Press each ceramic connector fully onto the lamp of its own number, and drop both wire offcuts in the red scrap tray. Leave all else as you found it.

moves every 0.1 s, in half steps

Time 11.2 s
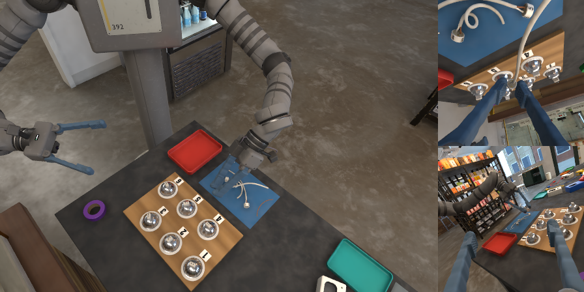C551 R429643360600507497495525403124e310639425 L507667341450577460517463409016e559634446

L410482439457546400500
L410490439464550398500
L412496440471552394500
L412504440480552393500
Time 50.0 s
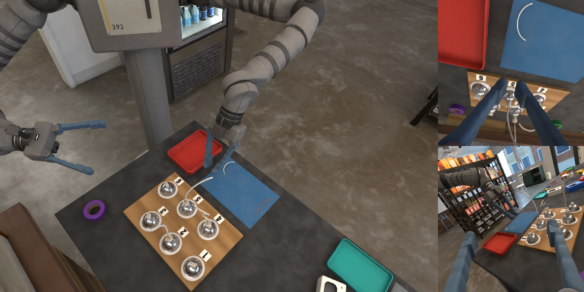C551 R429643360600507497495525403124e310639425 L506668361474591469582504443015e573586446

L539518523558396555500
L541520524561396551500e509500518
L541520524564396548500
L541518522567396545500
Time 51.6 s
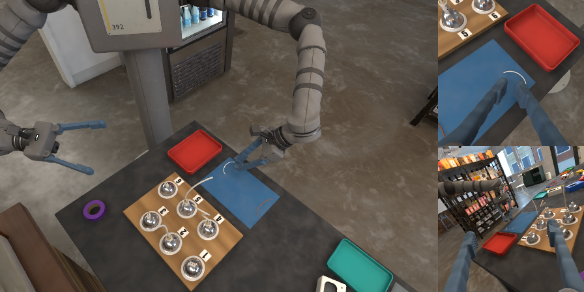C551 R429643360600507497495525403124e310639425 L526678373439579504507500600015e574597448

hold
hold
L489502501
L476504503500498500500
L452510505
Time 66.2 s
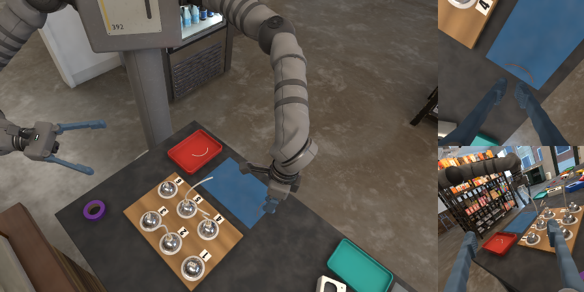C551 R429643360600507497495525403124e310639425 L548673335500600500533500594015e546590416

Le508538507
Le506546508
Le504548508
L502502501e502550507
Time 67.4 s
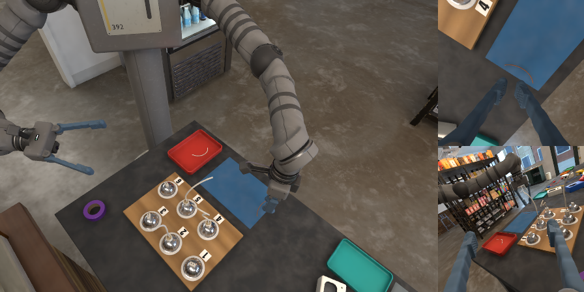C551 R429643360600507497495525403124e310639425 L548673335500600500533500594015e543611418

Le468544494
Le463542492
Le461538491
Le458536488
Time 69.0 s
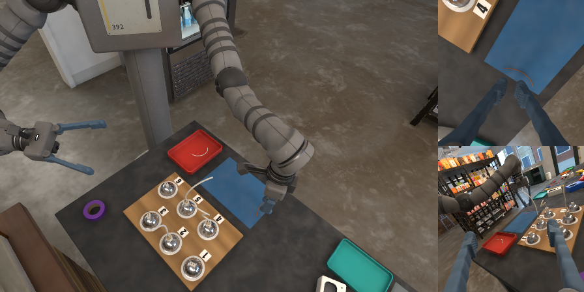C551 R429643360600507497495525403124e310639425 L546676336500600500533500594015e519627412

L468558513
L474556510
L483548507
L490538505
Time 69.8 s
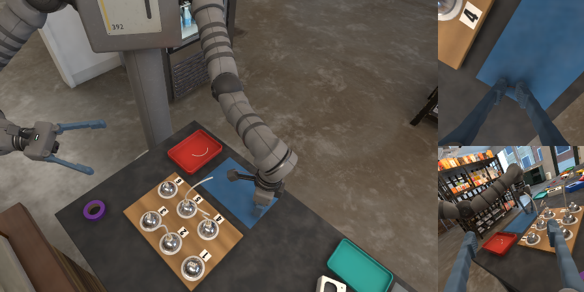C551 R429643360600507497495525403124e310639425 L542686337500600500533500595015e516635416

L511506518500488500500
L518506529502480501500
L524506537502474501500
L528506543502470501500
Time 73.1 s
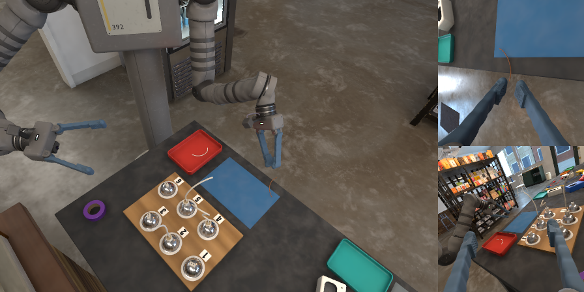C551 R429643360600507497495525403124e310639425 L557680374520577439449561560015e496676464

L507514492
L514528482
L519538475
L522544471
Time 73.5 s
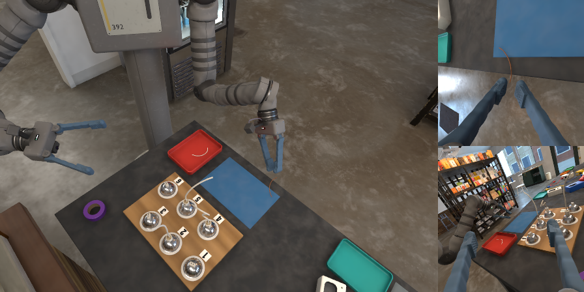C551 R429643360600507497495525403124e310639425 L559684371520577439449561560015e497676464

L521542473
L518536478498500499500
L514528483
L508518490
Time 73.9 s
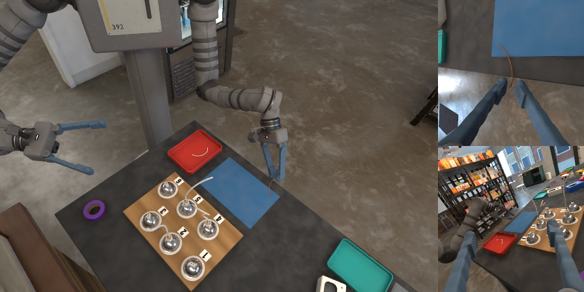C551 R429643360600507497495525403124e310639425 L561689367520577439449561560015e500676465

hold
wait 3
L500500500500500500485
hold
hold
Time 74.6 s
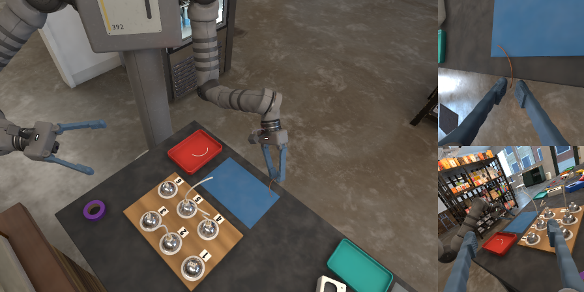C551 R429643360600507497495525403124e310639425 L562690367520576439449562560015e500676465

hold
hold
hold
L501494498
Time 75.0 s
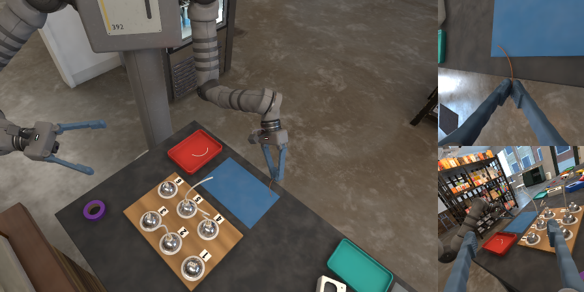C551 R429643360600507497495525403124e310639425 L562690367520576439449562560000e500676465

L499480497
L488460492
L472434483e488488460
L450420473
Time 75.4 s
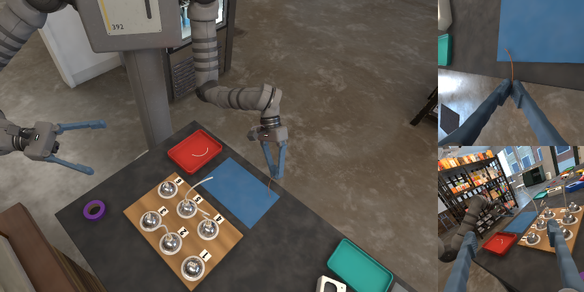C551 R429643360600507497495525403124e310639425 L560683365520576439449562560000e500675462

L431420465
L427432466
L436450471
L456468481
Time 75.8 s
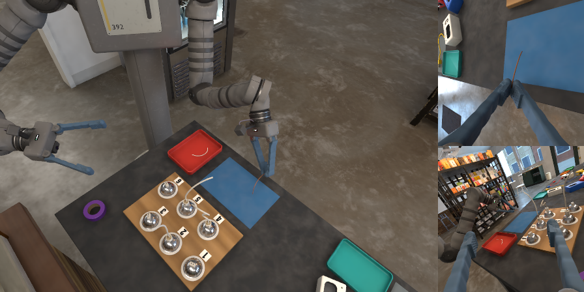C551 R429643360600507497495525403124e310639425 L549673361521576439449562560000e493672454

L476482490
hold
hold
hold
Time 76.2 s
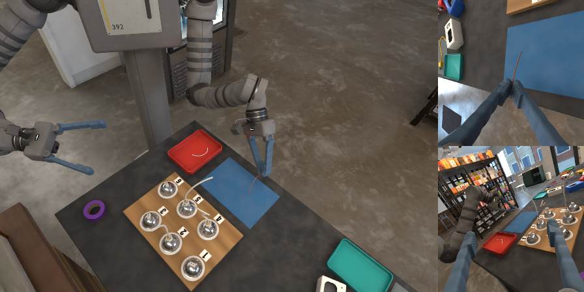C551 R429643360600507497495525403124e310639425 L547672360521576439449562560000e491671452

hold
hold
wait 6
Le520504509
Le549510524
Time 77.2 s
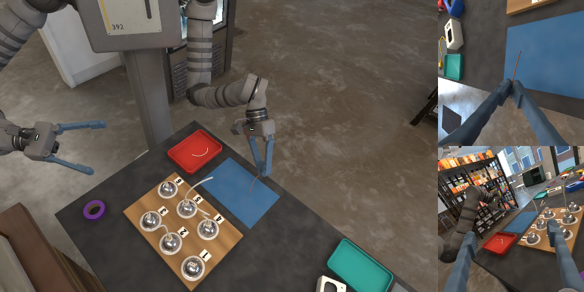C551 R429643360600507497495525403124e310639425 L547672360520576439449562560000e491671452

Le577514540
Le598512549
L500500500e608508550
L500502500499502502500e614500552
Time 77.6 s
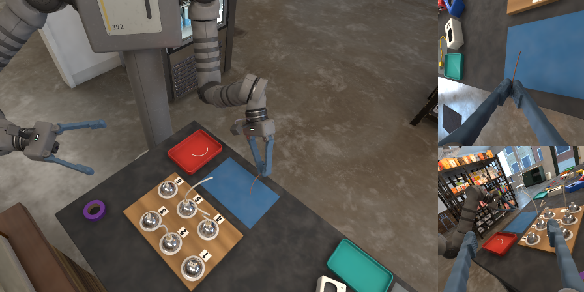C551 R429643360600507497495525403124e310639425 L547672360521576439449562560000e504673458

Le617492548
Le619484547
Le620474545
Le620466543
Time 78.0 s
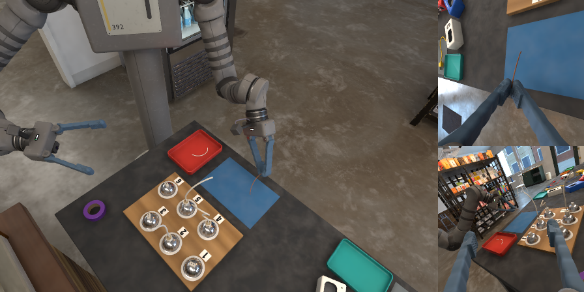C551 R429643360600507497495525403124e310639425 L547672360521576439449562560000e522672466

Le620458539
L499500502e613450533
L494498506503506503500e594452522
L483496513509512505500e570460510
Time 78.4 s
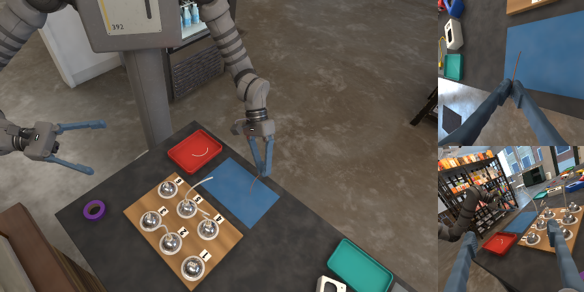C551 R429643360600507497495525403124e310639425 L547672360520576439449562560000e539665471

L462492526519522506500e550466495
L444488536527530509500e538468481
L431484545534538511500
L423482549536542514500
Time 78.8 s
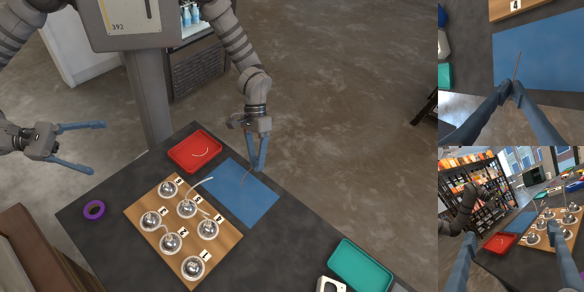C551 R429643360600507497495525403124e310639425 L540670364510583446456552573000e546660469

L419478547538546512500e583414466
L419480549538546512500e624362473
L424486553538544512500e624350475
L426494560538540512500e589376472
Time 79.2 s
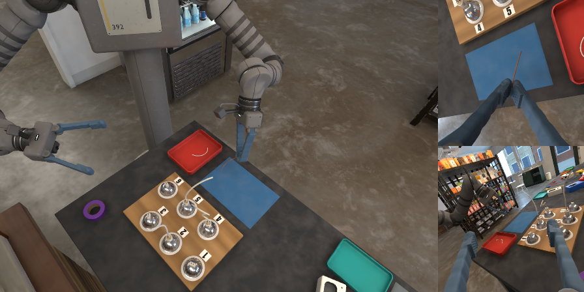C551 R429643360600507497495525403124e310639425 L527667371494592462473535590000e561644464

L423498563539540515500e547414465
L403500572543546516500e520436450
L391508578545552517500e504452442
L394528573539546515500e498466449
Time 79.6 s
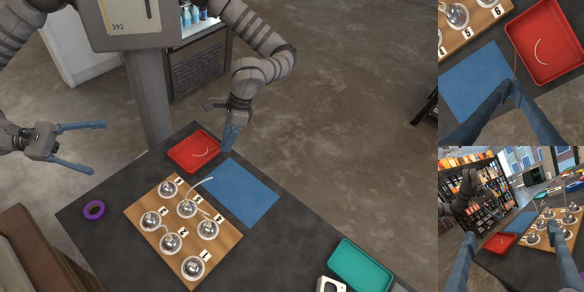C551 R429643360600507497495525403124e310639425 L514668382482597485493513599000e567632458

L411544559530534512500e490488465
L441550540518520508500
L463544524509510505524
L482528511
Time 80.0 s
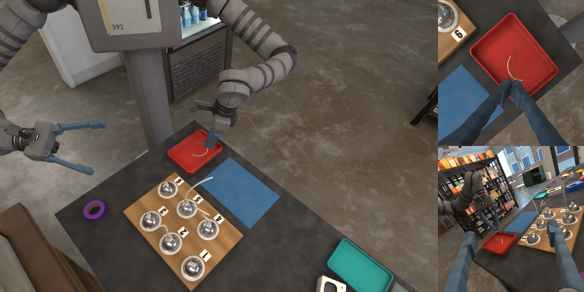C551 R429643360600507497495525403124e310639425 L502674389476597501508500600000e565631454

hold
hold
hold
hold
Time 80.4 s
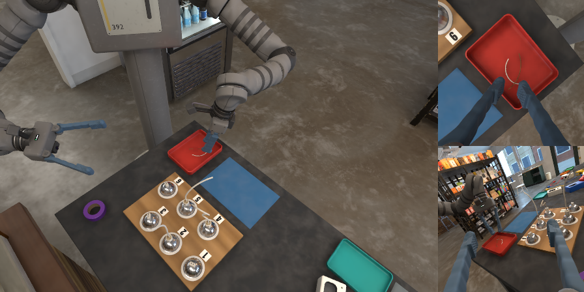C551 R429643360600507497495525403124e310639425 L501676390475597502508500600024e565633455

hold
hold
L500490500
L502478501500500500503
L504450501
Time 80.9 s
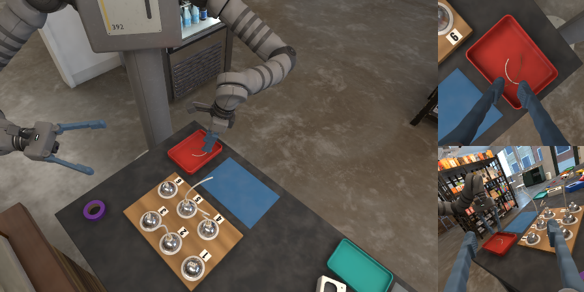C551 R429643360600507497495525403124e310639425 L501675390475597502508500600024e565632454

L505426504501500498526e526436483
L505400512e542392482
L501388523500500500536e550358487
L495388534e551348498
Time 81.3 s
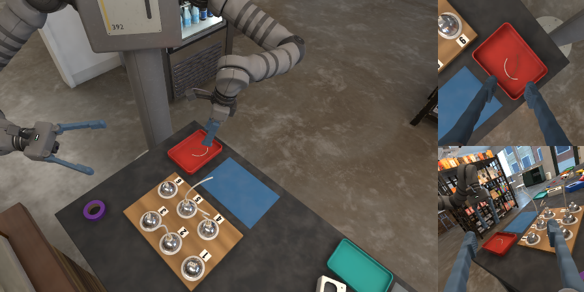C551 R429643360600507497495525403124e310639425 L502662391476597501508501600060e570619452

L494398538e540358507
L493420534e527390509
L494442525e517422507
L497466516e509456505
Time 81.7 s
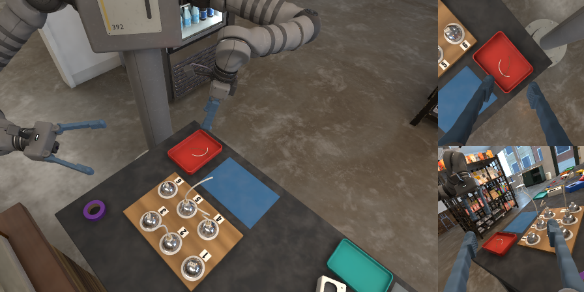C551 R429643360600507497495525403124e310639425 L501648396476597501508501600060e576600453

hold
hold
hold
hold
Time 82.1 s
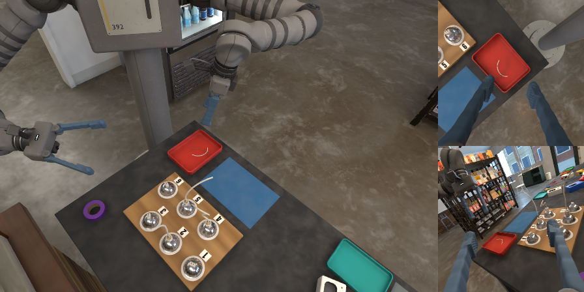C551 R429643360600507497495525403124e310639425 L501646397476597502508500600060e576597453

hold
hold
hold
hold
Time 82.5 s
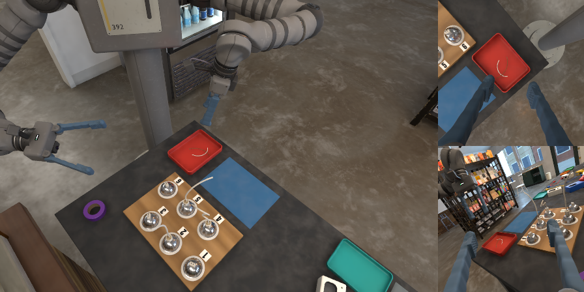C551 R429643360600507497495525403124e310639425 L501646397476597502508500600060e576597453

hold
hold
hold
hold
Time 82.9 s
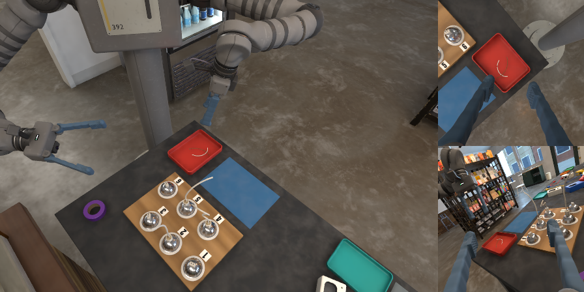C551 R429643360600507497495525403124e310639425 L501646397476597502508500600060e576597453

done
